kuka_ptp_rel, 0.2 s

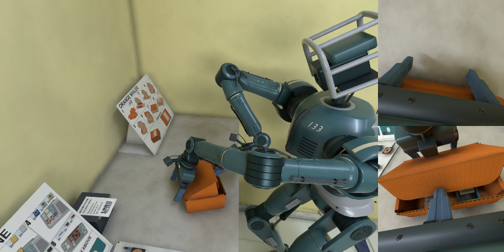R joints 112 9 -123 133 -142 84 132, 411 -17 89, 81 10 -58, 11 -99 -1, 0. L joints 103 6 -118 77 -96 62 81, 578 7 43, 41 3 -91, 9 -100 1, 100. Torso joints 324. Base. Camera 559 673 742, -5 -85 -53, -100 7 -2

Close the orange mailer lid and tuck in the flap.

R: PTP_REL {A1 -0.10, A2 -0.04, A3 -0.06, A4 0.05, A5 -0.11, A6 0.10, A7 0.10}
L: PTP_REL {A1 0.15, A2 -0.54, A3 -2.18, A4 1.66, A5 -5.87, A6 -1.78, A7 5.59}
